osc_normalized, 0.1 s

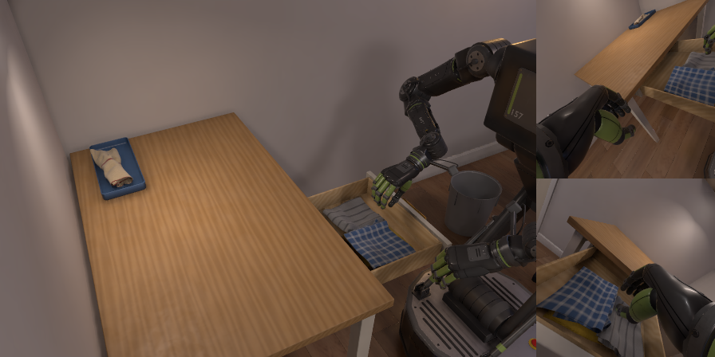R 369 -172 797, 41 1 -91, 91 13 40, 27, tips 15 26 124, 21 68 125, 4 68 125, -13 68 121, -27 70 109. L 445 150 856, 0 -25 -97, -84 52 -14, 24, tips 15 -27 124, 21 -66 125, 4 -67 126, -12 -67 121, -28 -69 109. Base. Camera 1091 609 1672, -32 -73 -60, -91 42 -4

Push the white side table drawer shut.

[0.003, -0.040, 0.000, 0.000, 0.000, 0.000, 0.45, 0.000, 0.000, 0.000, 0.000, 0.000, 0.000, 0.000, 0.000, 0.000, 0.000, 0.000, 0.000, 0.000, 0.000, 0.000, 0.000, 0.000, 0.000, 0.000, 0.000, 0.000, 0.49, 0.000, 0.000, 0.000, 0.000, 0.000, 0.000, 0.000, 0.000, 0.000, 0.000, 0.000, 0.000, 0.000, 0.000, 0.000, 0.000, 0.042, 0.000]
